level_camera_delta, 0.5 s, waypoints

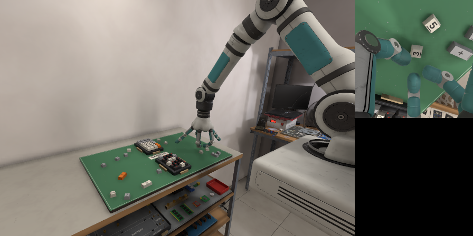R 131 368 815, 0 100 0, 22 0 -97, 22, tips 0 -19 133, 112 -37 129, 11 16 133, -11 15 133, -112 -36 130. Base. Camera 415, 1 27 96, 100 -4 0

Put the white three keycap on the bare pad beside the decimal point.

R503531501501499501500t500501500i500500500m500499500r501499500l498500498
